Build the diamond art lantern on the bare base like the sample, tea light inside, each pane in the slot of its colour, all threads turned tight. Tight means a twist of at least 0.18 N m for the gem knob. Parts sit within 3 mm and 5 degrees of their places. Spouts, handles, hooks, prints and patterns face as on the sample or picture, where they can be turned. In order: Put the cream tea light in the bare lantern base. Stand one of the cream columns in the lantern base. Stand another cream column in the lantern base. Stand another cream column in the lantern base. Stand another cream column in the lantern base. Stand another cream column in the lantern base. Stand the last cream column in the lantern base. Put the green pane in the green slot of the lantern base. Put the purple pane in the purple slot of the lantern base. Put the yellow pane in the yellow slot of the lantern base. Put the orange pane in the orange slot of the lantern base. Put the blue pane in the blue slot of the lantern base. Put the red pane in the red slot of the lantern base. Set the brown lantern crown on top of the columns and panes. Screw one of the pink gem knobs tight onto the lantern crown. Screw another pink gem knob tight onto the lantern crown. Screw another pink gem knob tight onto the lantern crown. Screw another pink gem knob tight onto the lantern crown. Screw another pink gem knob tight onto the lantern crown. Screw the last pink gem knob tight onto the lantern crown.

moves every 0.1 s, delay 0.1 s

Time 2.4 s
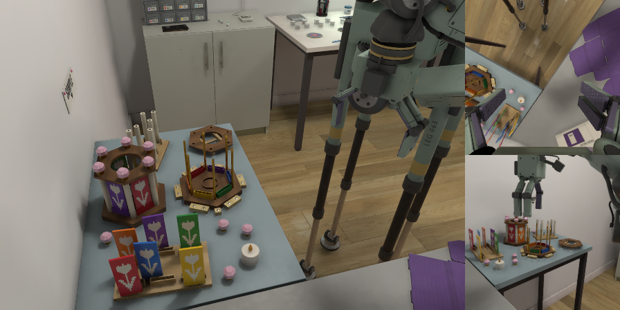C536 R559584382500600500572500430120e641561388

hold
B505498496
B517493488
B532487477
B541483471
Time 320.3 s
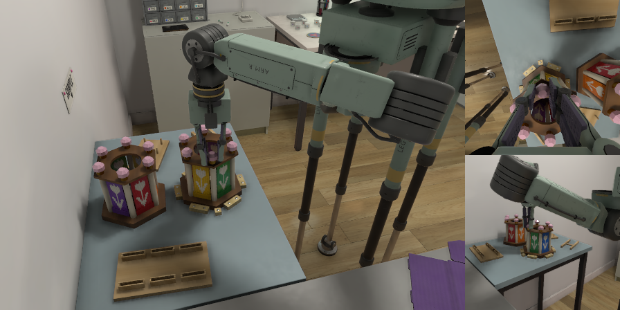C536 R486614412500600500400500492024e564562367

hold
R499500500500502500500
R499500500500510500500
R499500500500522500500
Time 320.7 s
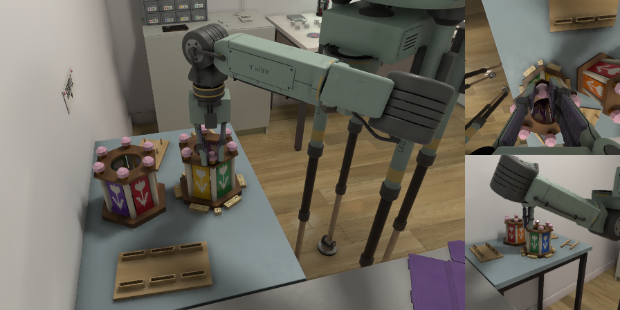C536 R486614412500600500400500493023e564562367

R499500500500539500500
R499500500500553500500e490526492
R499500500500561500500e492518495
R499500500500565500500e495511497
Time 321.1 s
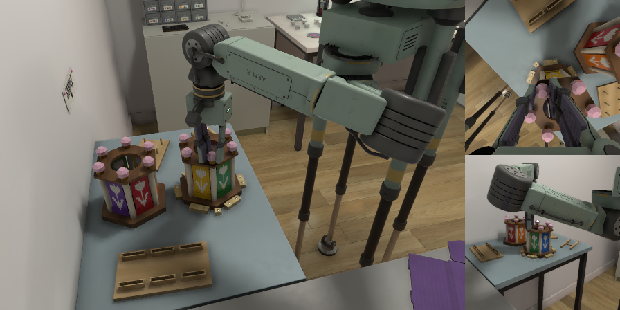C536 R486614412500600500413500550023e562568365

R499500500500564500500e500500500
R499500500500563500500e500500500
R499500500500563500500e500499500
R499500500500564500500e500497501
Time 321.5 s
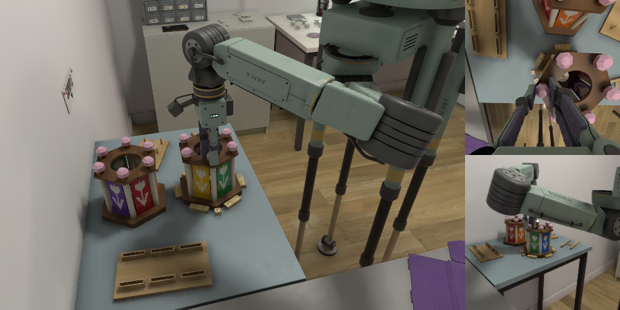C536 R486614412500600500485500599023e561570364

R499500500500563500500e499501500
R499500500500563500500e500498501
R499500500500562500500e498501500
R499500500500564500500e499497501
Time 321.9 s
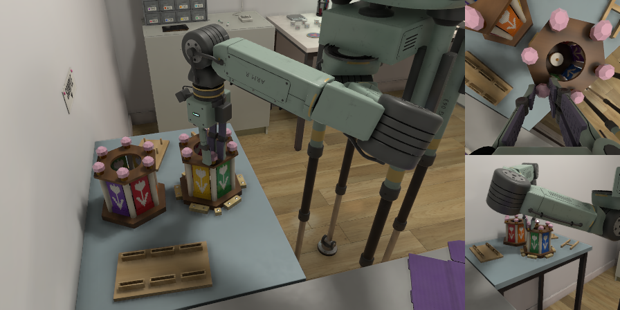C536 R486614412500600500567500574023e561570364

R499500500500564500500e499499500
R499500500500562501500e498500501
R499500500500562501500e500498501
R499500500500563501500e499502500
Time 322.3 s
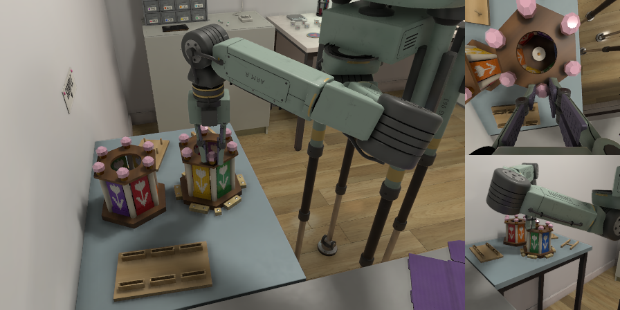C536 R486614412500600500600500495023e561570364

R499500500500564501500e499502500
R499500500500562501500e498506499
R499500500500562501500e502499500
R499500500500559501500e500501500
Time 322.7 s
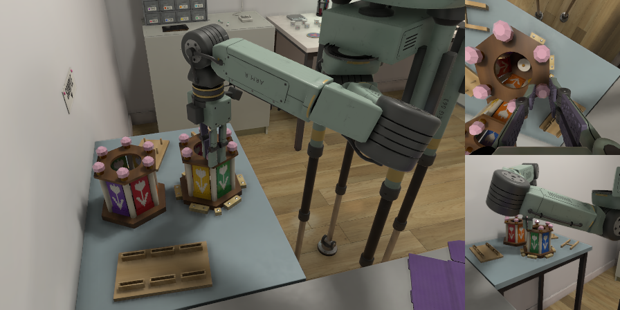C536 R486614412500600500557500418023e560571364

R499500500500547501500e502496501
R499500500500531501510e501495502
R499500500500516501507
hold
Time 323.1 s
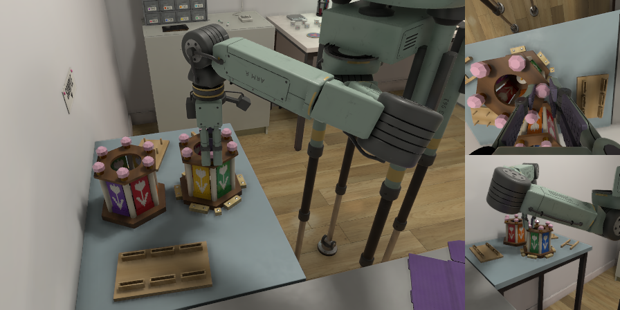C536 R486614412500600500502500400027e561569364

R500500500500501500500
R500500500500498500500
R500500500500490500500
R500500500500479500500
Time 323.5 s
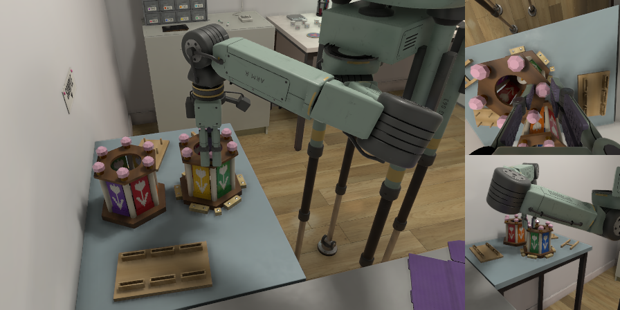C536 R486614412500600500502500400031e561570364

R500500500500462500500e507481506
R500500500501447500500
R500500500501439500500e506485505
R500500500500438500500e502494502
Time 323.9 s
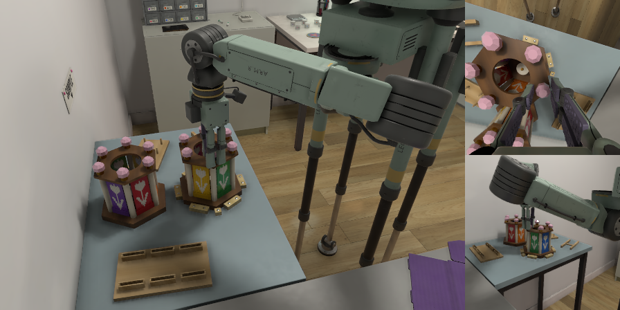C536 R486614412500600500558500418031e563563366

R500500500500438500500e501499500
R500500500500438500500e500500500
R500499500500438500500e501499500
R500500499500438500500e500502499
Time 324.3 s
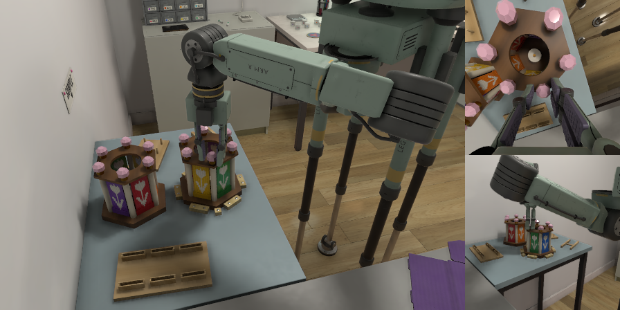C536 R486614412500600500600500493031e564561367

R500500499500437500500e501501499
R500500500500437500500e501499500
R500500500500438500500e500502499
R500500500500438500500e501500500
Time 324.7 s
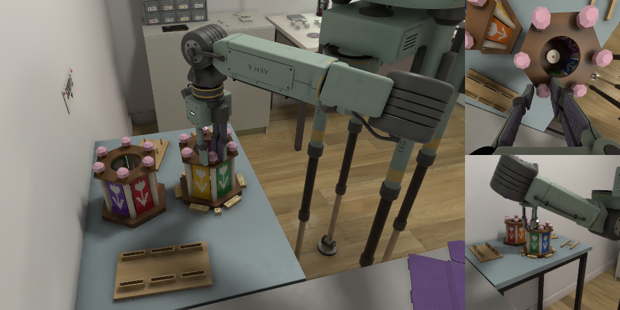C536 R486614412500600500568500573031e564561367

R500500500500437500500e501499500
R500500500500437500500e501499500
R500500500500438500500e501499500
R500500500500437500500e500502499
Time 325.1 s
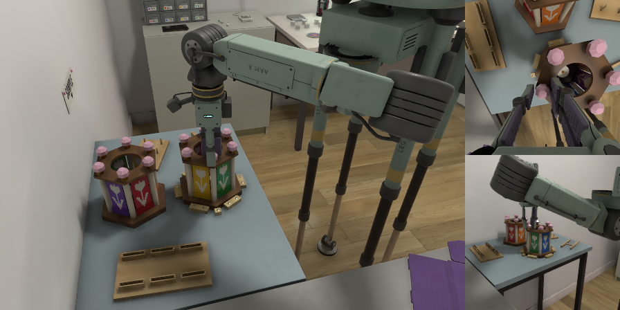C536 R486614412500600500486500599031e564561367

R500500500500438500500e500500500
R500500500500438500500e501499500
R501500500500438500500e500502499
R500500501500440500500e501498501
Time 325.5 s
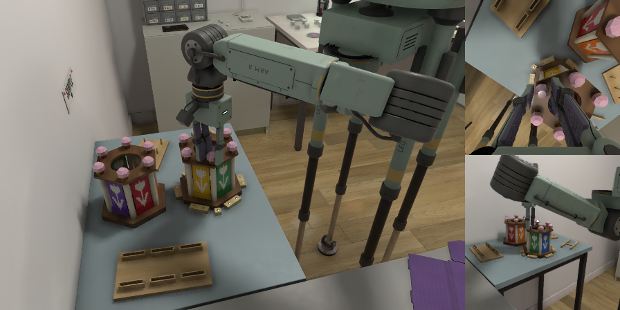C536 R486614412500600500414500551031e564561367

R500500501500454500500e499503499
R500500500500468500469e498505498
R500500500500483500500
hold
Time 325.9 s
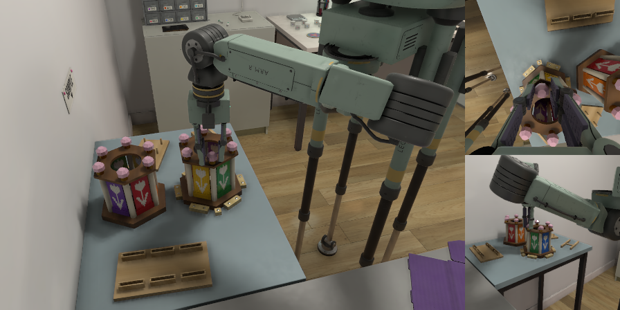C536 R486614412500600500400500494027e564562367

hold
hold
hold
hold
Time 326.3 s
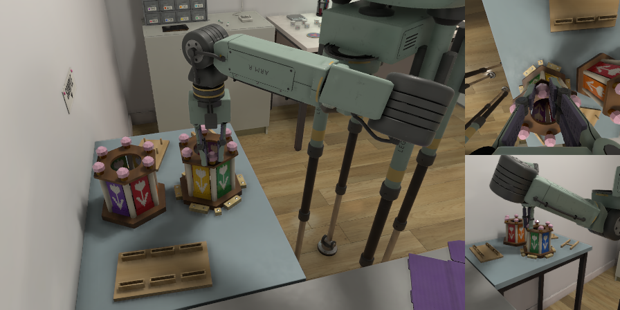C536 R486614412500600500400500492024e564562367

hold
R499500500500514500500
R499500501500530501500
R499500501500546501500
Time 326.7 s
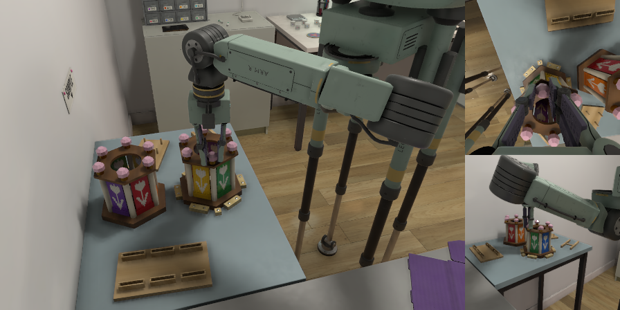C536 R486614412500600500400500504023e564563366

R499500501500556500500
R499500501500562500500e495514496
R499500500500563500500e498507498
R499500500500564500500e499503499
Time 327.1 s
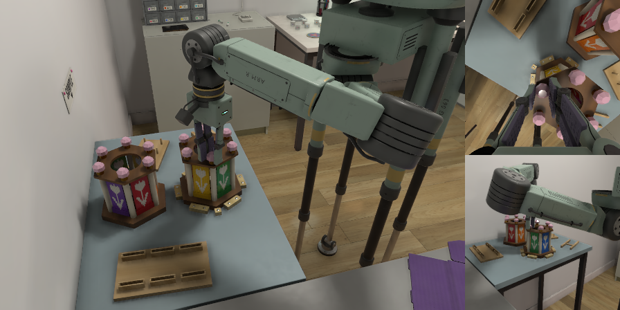C536 R486614412500600500431500573023e561570364

R499500500500565500500e500500500
R499500501500562500500e499501500
R499500501500563500500e500497501
R499500501500563500500e499500500
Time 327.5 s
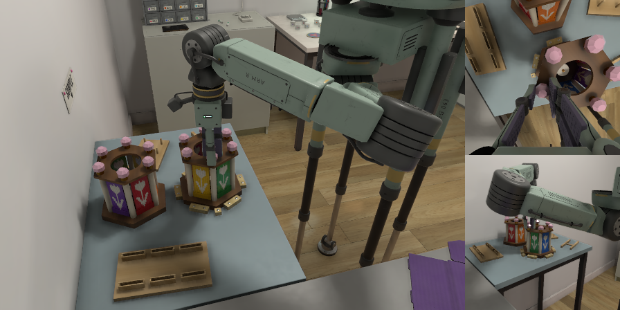C536 R486614412500600500514500599023e561571364

R499500501500564500500e500498500
R499500501500564500500e500499500
R499500501500562501500e500500500
R499500501500562501500e500498501
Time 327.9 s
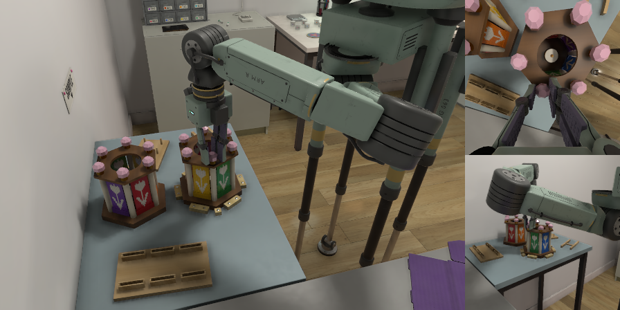C536 R486614412500600500586500551023e561570364

R499500501500563501500e499501500
R499500501500563501500e500498501
R499500501500563501500e501500500
R499500501500564501500e501500500
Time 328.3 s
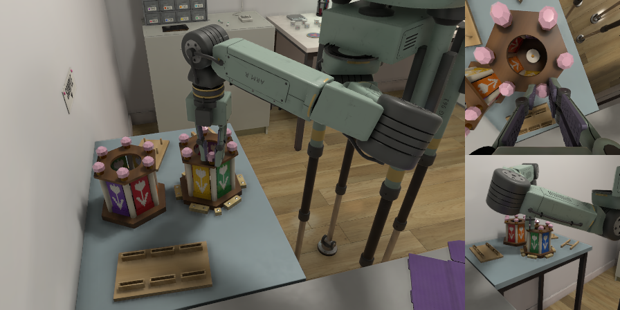C536 R486614412500600500594500465023e561570364

R499500501500563501500e497504500
R499500501500563501500e500503499
R499500501500560501500e500501500
R499500501500545501500e503495501
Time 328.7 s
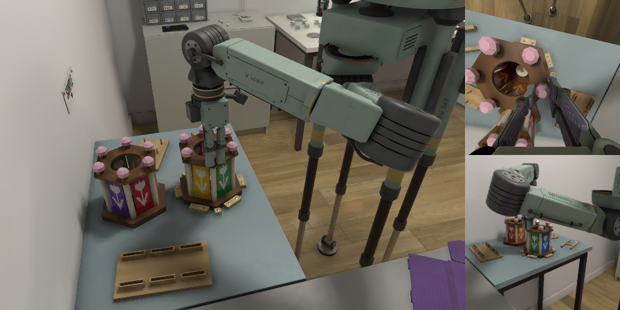C536 R486614412500600500532500405023e561571364

R499500501500526501500
R499500501500513500500
hold
hold
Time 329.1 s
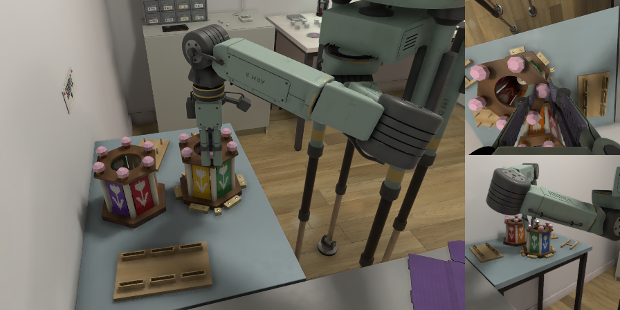C536 R486614412500600500500500400023e561570364

R500500500500500500500
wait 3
R500500500500500500510
hold
hold
